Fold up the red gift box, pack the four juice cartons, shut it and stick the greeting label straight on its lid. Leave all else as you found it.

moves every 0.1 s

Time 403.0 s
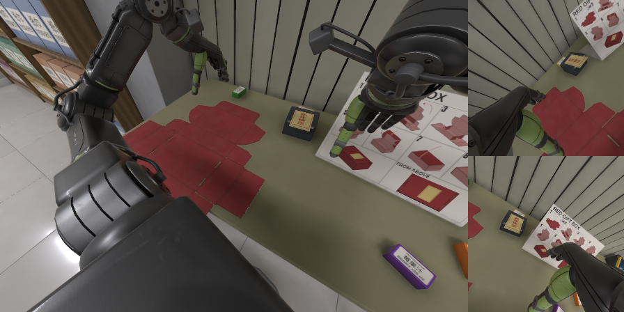C550 R560561311500600500571500570096t515488623i521606624m504606625r487607622l472604602e597518239 L483561369500600500430500428096t515512623i521394624m504394625r487393622l472396602e414562329 E545549

R500499499 L500499499
R500496499 L500496499
R500489498e499491501 L500489499e500491500
R500481498e499482501 L501480498e500483500
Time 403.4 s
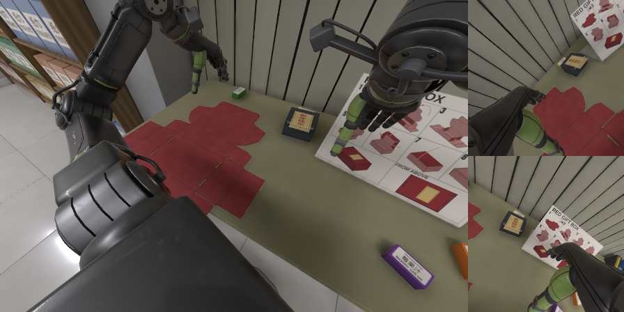C550 R560560311500600500571500570096t515488623i521606624m504606625r487607622l472604602e597519239 L483560369500600499430499428096t515512623i521394624m504394625r487393622l472396602e414562329 E545549

R500476499e499477501 L501474498e500477500
R501474499e498476501 L501473498e500476500
R500475498e498477501 L500475499e500478500
R500481498e499481501 L500481499e501484500
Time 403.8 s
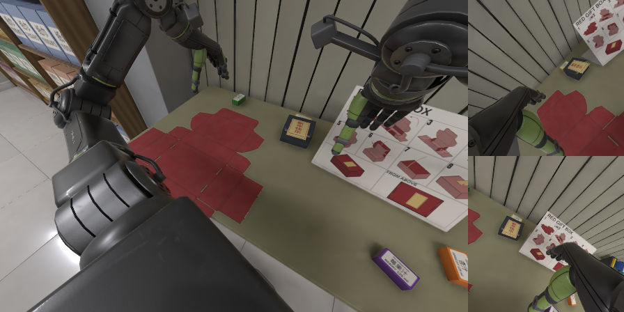C550 R560559311500600500571500570096t515488623i521606624m504606625r487607622l472604602e597518239 L483559369500600500430499428096t515512623i521394624m504394625r487393622l472396602e414561329 E545549

R500488499e500485502 L500488499e502492500
R500496499
hold
hold
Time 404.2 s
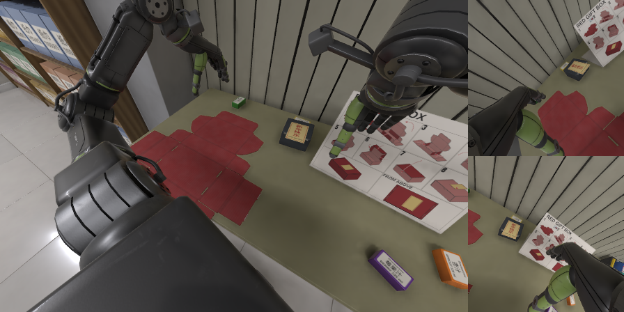C550 R560561311499600500571500570096t515488623i521606624m504606625r487607622l472604602e597518239 L483561369500600500430499428096t515512623i521394624m504394625r487393622l472396602e414562329 E545549

hold
hold
B499501500
B498506500
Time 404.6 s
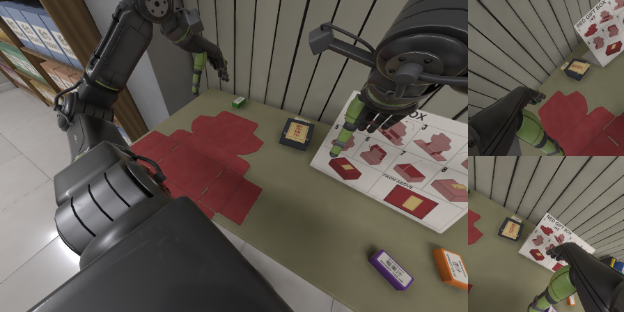C550 R560561311499600500571500570096t515488623i521606624m504606625r487607622l472604602e597518239 L483561369499600500430499428096t515512623i521394624m504394625r487393622l472396602e414562329 E545549

B495512499
B492518498
B489524498
B487530497
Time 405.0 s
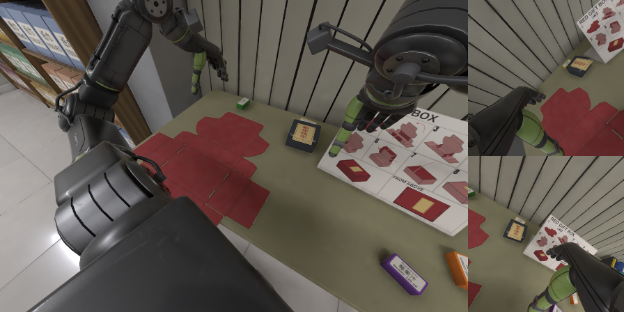C550 R559561311499600500571500570096t515488623i521606624m504606625r487607622l472604602e598518239 L483561369500600500430499428096t515512623i521394624m504394625r487393622l472396602e415563329 E545549

B485535497
B483540496
B481544496
B479547496
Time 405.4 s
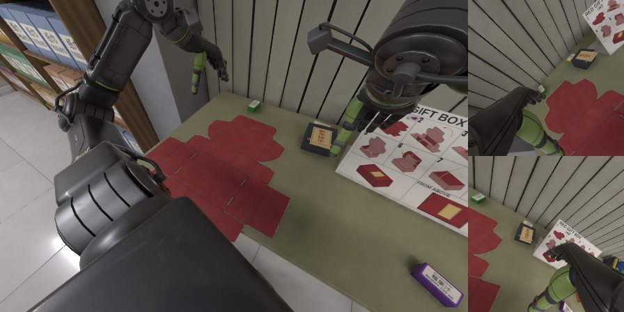C550 R559561311500600500571500570096t515488623i521606624m504606625r487607622l472604602e599518238 L483561369500600500430499428096t515512623i521394624m504394625r487393622l472396602e417563328 E545549

B478551496
B477555495
B476556495
B475557495
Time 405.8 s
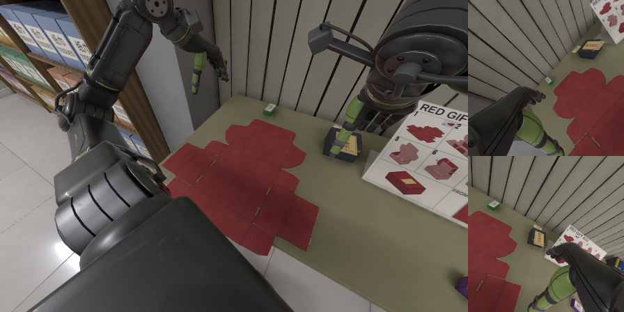C550 R559561311500600500571500570096t515488623i521606624m504606625r487607622l472604602e600518238 L483561369500600500430499428096t515512623i521394624m504394625r487393622l472396602e418562328 E545549

B474559495
B474560495
B475559495
B475558495
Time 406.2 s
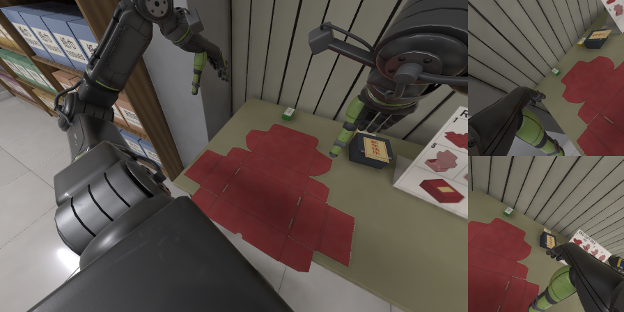C550 R560561311500600500571500570096t515488623i521606624m504606625r487607622l472604602e601518238 L483561369500600500430500428096t515512623i521394624m504394625r487393622l472396602e418562328 E545549

B476556495
B477554495
B478551495
B479548496
